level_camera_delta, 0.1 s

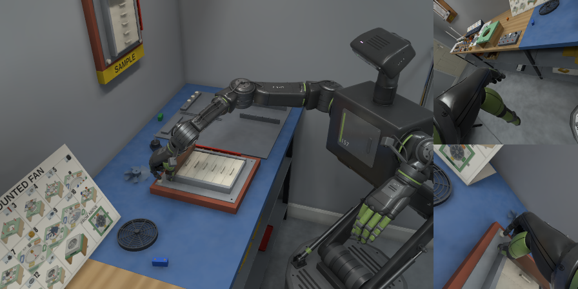R -212 884 1106, 5 99 13, -97 2 24, 13, tips 15 26 124, 15 65 125, 7 43 74, -10 40 66, -21 40 59. L 368 744 722, 0 100 0, 89 0 46, 96, tips 15 12 123, 21 -106 124, 4 -106 125, -13 -107 122, -28 -104 102. Base. Camera 1744, -2 56 83, 100 3 0

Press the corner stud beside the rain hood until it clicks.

R503506500500499496502t501500500i500505502m500500500r500500500l500500500 L498500500 B500500500
